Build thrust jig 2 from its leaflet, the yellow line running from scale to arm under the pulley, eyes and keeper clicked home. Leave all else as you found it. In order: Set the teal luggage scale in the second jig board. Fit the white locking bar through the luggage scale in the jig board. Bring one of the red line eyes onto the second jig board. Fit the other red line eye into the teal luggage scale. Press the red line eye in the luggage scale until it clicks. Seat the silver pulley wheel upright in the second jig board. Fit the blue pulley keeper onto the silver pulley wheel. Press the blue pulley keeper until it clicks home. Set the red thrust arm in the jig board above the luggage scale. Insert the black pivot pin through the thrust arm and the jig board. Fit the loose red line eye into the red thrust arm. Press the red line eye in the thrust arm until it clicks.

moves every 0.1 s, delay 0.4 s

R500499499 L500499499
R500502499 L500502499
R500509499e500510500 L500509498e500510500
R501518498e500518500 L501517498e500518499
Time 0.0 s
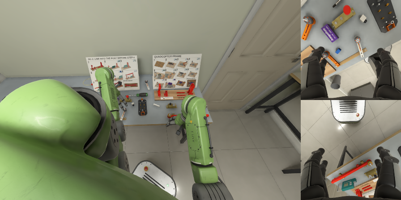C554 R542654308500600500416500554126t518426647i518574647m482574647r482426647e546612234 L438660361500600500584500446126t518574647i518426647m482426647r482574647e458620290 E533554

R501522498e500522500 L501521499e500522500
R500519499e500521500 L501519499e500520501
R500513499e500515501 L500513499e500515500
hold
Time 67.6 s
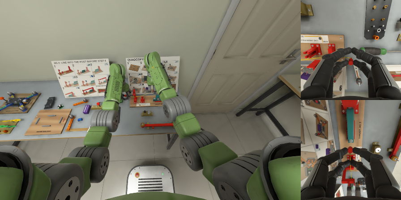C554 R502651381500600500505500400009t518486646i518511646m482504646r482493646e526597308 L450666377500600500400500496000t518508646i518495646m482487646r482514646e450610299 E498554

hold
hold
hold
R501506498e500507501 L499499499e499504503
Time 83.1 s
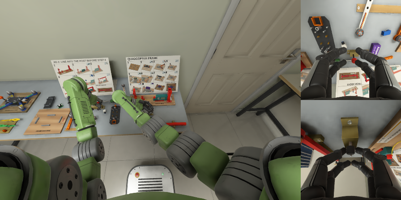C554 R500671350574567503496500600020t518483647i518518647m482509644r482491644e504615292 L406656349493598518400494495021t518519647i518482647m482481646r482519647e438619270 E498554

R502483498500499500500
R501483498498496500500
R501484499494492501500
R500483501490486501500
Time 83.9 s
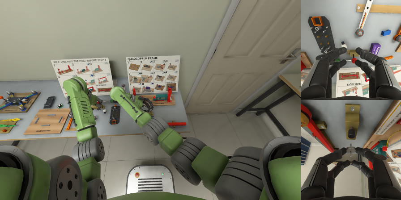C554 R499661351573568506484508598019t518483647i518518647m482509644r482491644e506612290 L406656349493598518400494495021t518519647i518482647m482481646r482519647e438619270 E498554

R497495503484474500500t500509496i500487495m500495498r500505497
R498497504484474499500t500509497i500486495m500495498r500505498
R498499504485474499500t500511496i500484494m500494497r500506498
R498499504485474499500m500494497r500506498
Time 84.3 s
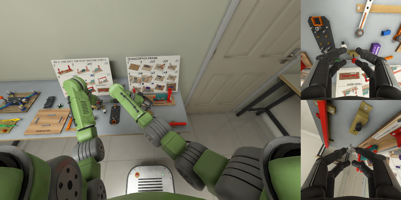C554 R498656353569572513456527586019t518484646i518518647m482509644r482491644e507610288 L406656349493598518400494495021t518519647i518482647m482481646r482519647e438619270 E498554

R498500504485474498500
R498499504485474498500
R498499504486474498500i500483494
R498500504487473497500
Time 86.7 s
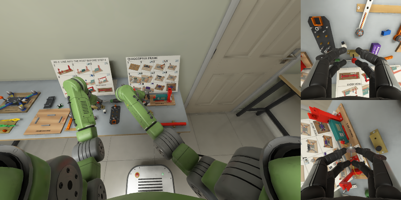C554 R491656364538581545466557425019t518483646i518518646m482509644r482491644e518617278 L406656349493598518400494495021t518519647i518482647m482481646r482519647e438619270 E498554

hold
R499499501497488496500
R498499503494477492500
R498499504494472491500t500506498i499492497m500499500
R498498504494472491500t500507498i499490496m500498499r500502499
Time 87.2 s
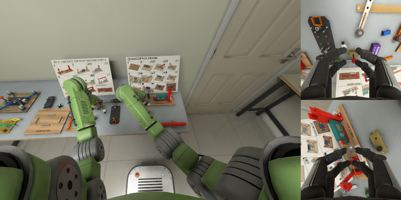C554 R491656364538581545466557425019t518484646i518518646m482509644r482491644e518617278 L406656349493598518400494495021t518519647i518482647m482481646r482519647e438619270 E498554

R499499504494472490500t500508498i499488496m500496499r500504499
R498498504495472490500t500509497i499487495m500495498r500505498
R498499504497472489500t500510496i499485495m500494498r500506498
R498500505498472488500t500511495i499484494m500493497r500506497
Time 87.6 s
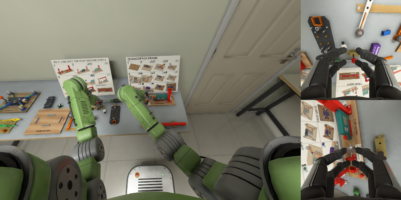C554 R490656366530581550503552414019t518484646i518518646m482509644r482491644e520617276 L406656349493598518400494495021t518519647i518482647m482481646r482519647e438619270 E498554

R498500504498472488500i499484494
R498500504498473487500i499484494
R498500504499473487500i499484494
R498501504499472487500
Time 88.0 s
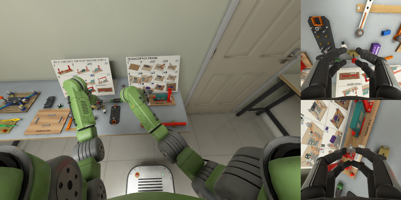C554 R488655368523580555540544419018t518484646i518518646m482506643r482494643e522618275 L406656349493598518400494495021t518519647i518482647m482481646r482519647e438619270 E498554

R498503504500472488500
R499505505500473487500
R499509505501473486500
R498512504502473486500
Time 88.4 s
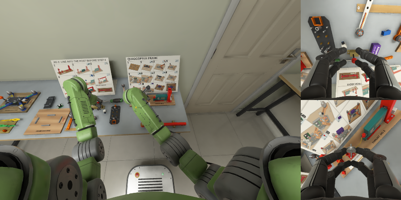C554 R486656371513578561579529446018t518484646i518518646m482506643r482494643e525619272 L406656349493598518400494495021t518519647i518482647m482481646r482519647e438619270 E498554

R498514504503475487500
R499515504503479489500
R500515504502486493500
R500515504501493496500t500509497i499486495m500497499r500503499
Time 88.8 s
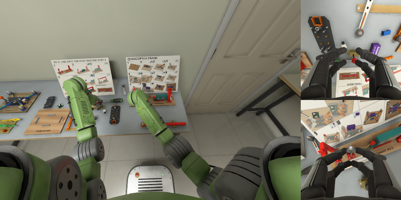C554 R485660373504576565598511481018t518484646i518518646m482506643r482494643e528621271 L406656349493598518400494495021t518519647i518482647m482481646r482519647e438619270 E498554

R500510503t500505499i499491498m500502501r500498501
Rt500504499i499493498m500503501r500497501
R501500499500500501500i499493498
Ri499493498
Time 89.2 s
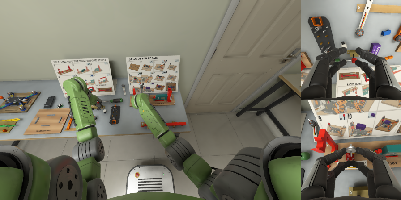C554 R484666375498574567600500503018t518484646i518518646m482506643r482494643e530623270 L406656349493598518400494495021t518519647i518482647m482481646r482519647e438619270 E498554

Ri499493498
Ri499493498
Ri499493498
Ri499493498
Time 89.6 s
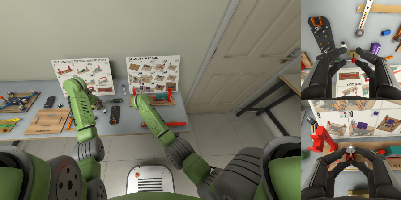C554 R484667376498574567600500504019t518483647i518518646m482509644r482491644e530623270 L406656349493598518400494495021t518519647i518482647m482481646r482519647e438619270 E498554

Ri499493498
Ri499493498
Ri499493498
R500500498504498500500i499493498
R499501498507496500500i499493498
R500502498506497500500t500506498i498492497m500499500r500501500
R500501500t500505498i498493497m500501500r500499500
R501502500i498493498
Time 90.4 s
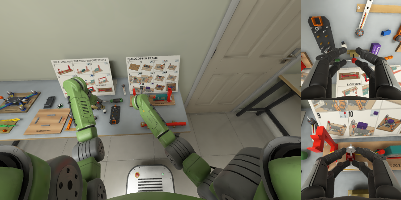C554 R484667376497573568600500505019t518483647i518518647m482509644r482491644e530624269 L406656349493598518400494495021t518519647i518482647m482481646r482519647e438619270 E498554

R501502501i498493498
R501503500i498493498
R501502500i498492498
R501502500i498492498m500499500r500501500
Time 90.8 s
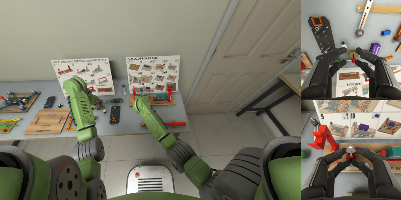C554 R483668376495569572600499507019t518483647i518518646m482509644r482491644e531625268 L406655349493598518400494495021t518519647i518482647m482481646r482519647e438619270 E498554

R501501500i498492498
R501502499i498493497
R501502499i498493497
Ri498493497
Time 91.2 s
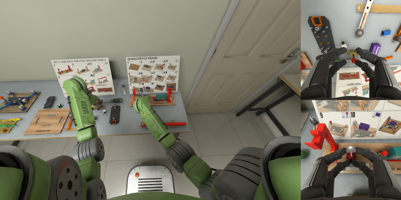C554 R484670376495569572600499507019t518484646i518518646m482510644r482490644e531626268 L406656349493598518400494495021t518519647i518482647m482481646r482519647e438619270 E498554

Ri498493498
Ri498493498
Ri498493498
Ri498493498
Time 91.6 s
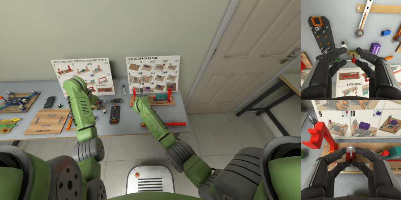C554 R484671377495569572600499507019t518484646i518518646m482509644r482491644e531626268 L406656349493598518400494495021t518519647i518482647m482481646r482519647e438619270 E498554

Ri498493498
Ri498493498
Ri498493498
R501500499i498493498
R501502498i498493498
R501505498i498493498
R501506499i498493498
R501506499i498493498
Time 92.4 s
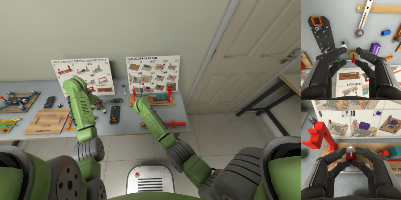C554 R484671377495569572600499507019t518484646i518518646m482509644r482491644e531626268 L406656349493598518400494495021t518519647i518482647m482481646r482519647e438619270 E498554

Ri498493498
Ri498493498
Rt500504499i500495499m500499500r500501500
R501499499
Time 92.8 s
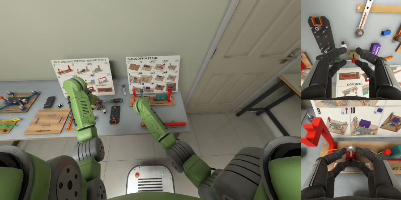C554 R484673376495569572600499507019t518484646i518518646m482509644r482491644e531626268 L406656349493598518400494495021t518519647i518482647m482481646r482519647e438619270 E498554

Rt500503499i500497499
Rt500501500i500499500
Rt500499500i500501500m500501500r500499500
Rt500498500i500502500m500502500r500498500
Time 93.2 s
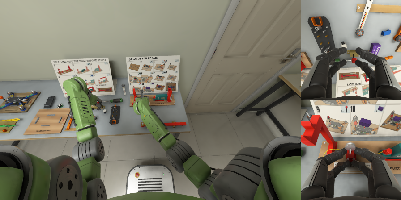C554 R484674376495569572600499507012t518486646i518514645m482509644r482492644e531627268 L406656349493598518400494495021t518519647i518482647m482481646r482519647e438619270 E498554

Rt500498499i500503499m500504500r500496500
Rt500497499m500504500r500496500
Rt500494500i500506500m500509501r500491501
Rt500493501i500507501m500510502r500490502
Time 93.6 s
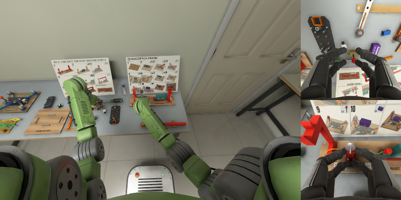C554 R484674376495569572600499507015t518485646i518515646m482509644r482491644e531627268 L406656349493598518400494495021t518519647i518482647m482481646r482519647e438619270 E498554

Rt500495501m500510502r500490502
hold
Ri500502501m500504501r500496501
hold
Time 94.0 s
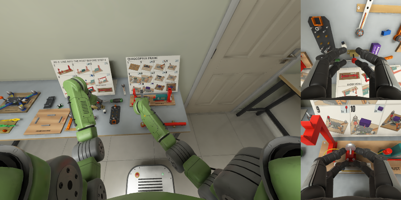C554 R484674376495569572600499507023t518480646i518519645m482515644r482485644e531627268 L406656349493598518400494495021t518519647i518482647m482481646r482519647e438619270 E498554

hold
R500498499498500500500
R500496499497500500500m500501500r500499500
R501495500496500500500
R502496500496500500500
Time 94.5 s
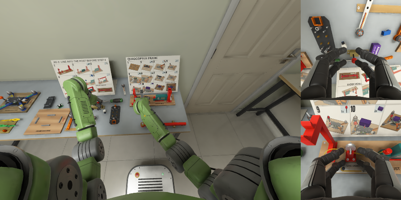C554 R484674376495569572600499507032t518477646i518524646m482523646r482477646e531627268 L406656349493598518400494495021t518519647i518482647m482481646r482519647e438619270 E498554

R501496500496500500500
R501497499496500500500
R501496500496500500500
R501496500496500500500
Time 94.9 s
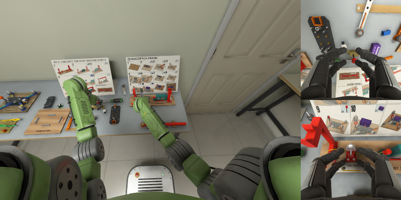C554 R484672376495573568600500507032t518477646i518524647m482524646r482476646e530625270 L406656349493598518400494495021t518519647i518482647m482481646r482519647e438619270 E498554

R500496500496500500500
R501497499497500500500
R501497499498500500500
hold
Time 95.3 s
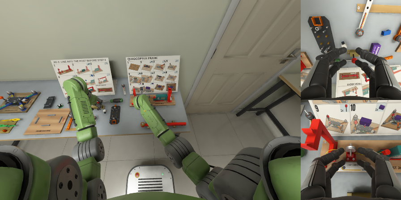C554 R484671377495577564600500507032t518477646i518524647m482524646r482476646e529623272 L406656349493598518400494495021t518519647i518482647m482481646r482519647e438619270 E498554

hold
hold
Rt500504500i500495500m500495500r500505500
Ri500490500m500490500r500510500
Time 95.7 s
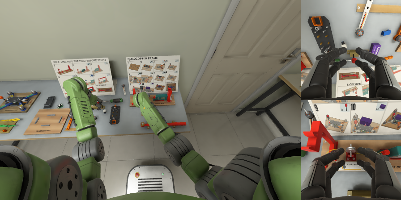C554 R484671376495579561600500507032t518477646i518524647m482524646r482476646e529622273 L406656349493598518400494495021t518519647i518482647m482481646r482519647e438619270 E498554

Rt500504500i500495500m500494500r500506500
Rt500504500i500495500m500495500r500505500
Rt500501500m500499500r500501500
Rt500504498i500492497m500493497r500507497
Rt500509497i500485495m500486495r500514495
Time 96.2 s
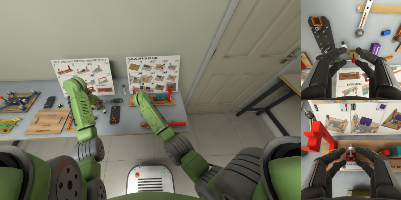C554 R484671376495579561600500507022t518480646i518518647m482517647r482483646e529622273 L406656349493598518400494495021t518519647i518482647m482481646r482519647e438619270 E498554

Rt500508497i500488495m500489496r500511496
Rt500504499i500492498m500495499r500505499
Rt500502500i500495499m500501501r500499501
Rt500501500
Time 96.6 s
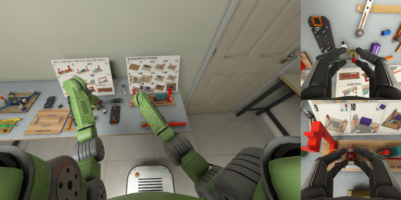C554 R484671376495579561600500507017t518483646i518515646m482514645r482487645e529622273 L406656349493598518400494495021t518519647i518482647m482481646r482519647e438619270 E498554

Ri500495498
hold
R501499499500500500500
hold
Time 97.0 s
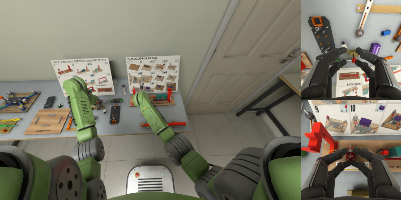C554 R484670377495579562600500507011t518486645i518513646m482508644r482492644e529622273 L406656349493598518400493495021t518519647i518482647m482481646r482519647e438620270 E498554

Rt500504499i500494498m500498499r500502499
hold
R501499499r500502500
Ri500493498m500498500
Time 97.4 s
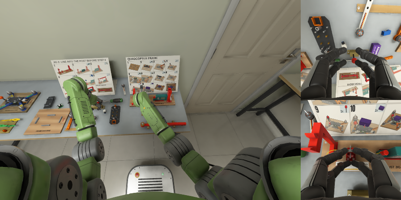C554 R484670377496579562600500507011t518486645i518512645m482508644r482492644e529622273 L406656349493598518400494495021t518519647i518482647m482481646r482519647e438620270 E498554

hold
hold
Ri500495499
Rt500501500i500499500m500500499r500501500
Rt500499500i500501500m500501500r500499500
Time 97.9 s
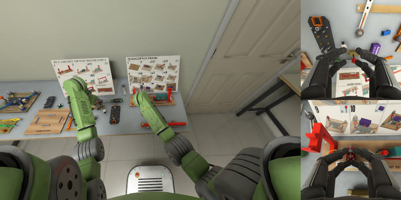C554 R484670377496579562600500507009t519487645i518512645m482507644r482493644e529622273 L406656349493598518400494495021t518519647i518482647m482481646r482519647e438619270 E498554

Rt500498500i500502500m500502500r500498500
Rt500497500i500503500m500503500r500497500
Rt500497500i500503500m500503500r500497500
Rt500493501i500507500m500509501r500491501
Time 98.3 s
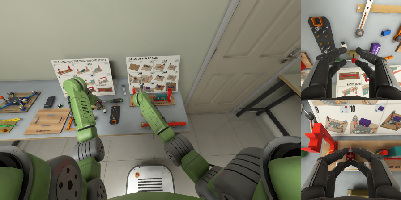C554 R484670377496579562600500507009t519487645i518512646m482507644r482493645e529622273 L406656349493598518400494495021t518519647i518482647m482481646r482519647e438619270 E498554

Rt500491501i500509501m500512502r500488502
Rt500494501m500511502r500488502
Rm500508501
hold
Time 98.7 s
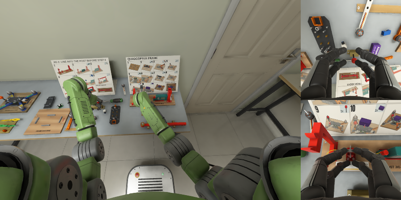C554 R484670376496579562600500507015t519484645i518514646m482510644r482490644e529622273 L406656349493598518400494495021t518519647i518482647m482481646r482519647e438619270 E498554

Rm500503501r500498500
Ri500501500
Rr500499500
hold
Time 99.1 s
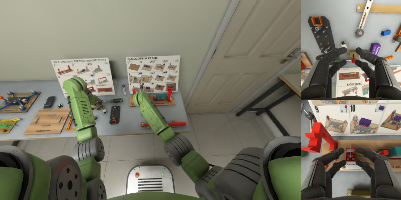C554 R484670376496579562600500507031t519476646i518523647m482522646r482478646e529622273 L406656349493598518400494495021t518519647i518482647m482481646r482519647e438619270 E498554

hold
R501493493 L494501496499498500500t500503500i500497500m500497500r500502500
R503486487 L485504493498497499500t500507500i500493500m500494500r500506500
R510477484500501500500 L474506488497495498500m500494500
R520471485500504500500 L465506484496493497500
R537477490499508500500 L457505481494491496500
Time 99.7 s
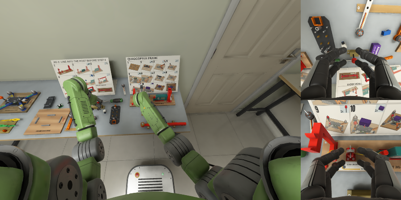C554 R484669376496579562600500507032t519476647i518524647m482524647r482477646e529622272 L405656348493598517400494494022t518519647i518481647m482481646r482519647e437619270 E498554

R553488496499511500500 L452505479493491496500
R561496499499512500500 L451508479493491497500
R562498500500513499500 L455513481494491498500
R558498499500512499500 L467521485495493499500
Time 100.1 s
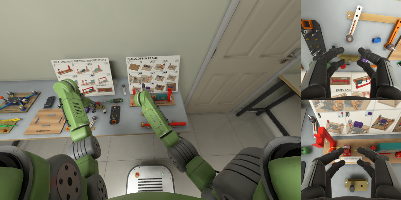C554 R492659370498579562600500502032t519476647i518524647m482524647r482476646e534621267 L391659343496599511401498485035t518526647i518475647m482475647r482525647e431618272 E498554

R552498499500511499500 L480529490497496500500
R540498498500509500500 L491527495499498500500
R527497499501506500500 L498519498
R514498499 L501509499
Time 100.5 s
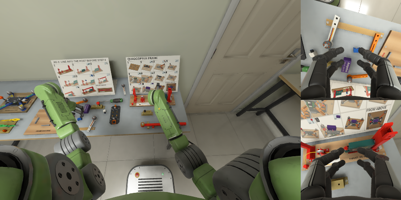C554 R514658370508579561599500487032t519476647i518524647m482524647r482476646e539622263 L374663335500600502403500474035t518526647i518475647m482475647r482525647e423615274 E498554

R505499499500501499500
hold
hold
hold
